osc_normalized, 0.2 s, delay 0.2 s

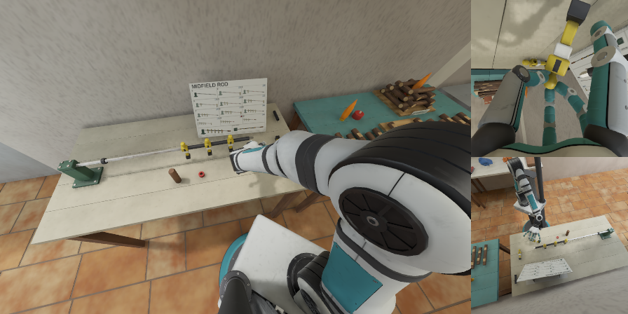R 440 333 949, 74 -2 -68, 64 33 69, 16, tips 0 -16 144, 90 -30 145, 10 14 145, -8 12 144, -89 -29 145. Base. Camera 2 223 1563, 48 26 -84, 48 -88 0

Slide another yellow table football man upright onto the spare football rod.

[0.094, 0.008, 0.027, -0.194, -0.221, 0.268, 0.99, 0.000, 0.000, 0.000, 0.000, 0.000, 0.000, 0.000, 0.000, 0.000, 0.000, 0.000, 0.000, 0.000, 0.000, 0.000, 0.000, 0.000, 0.000]
